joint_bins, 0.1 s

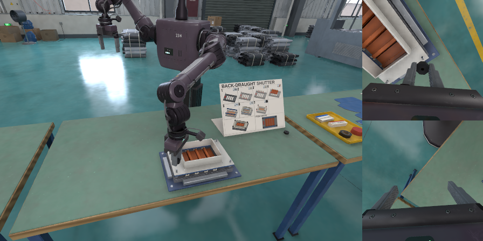R joints 6 136 22 126 -77 52 140, 344 -294 1213, 0 0 -100, 0 100 0, 110. L joints 92 22 -120 34 -73 25 20, 645 331 925, 0 0 -100, 100 7 0, 26. Torso joints 770. Base. Camera 1105 598 1449, -74 -41 -54, -50 87 3

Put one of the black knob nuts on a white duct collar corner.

128 128 128 128 128 128 128 255 128 129 128 129 128 127 128 0 128 128 128 128
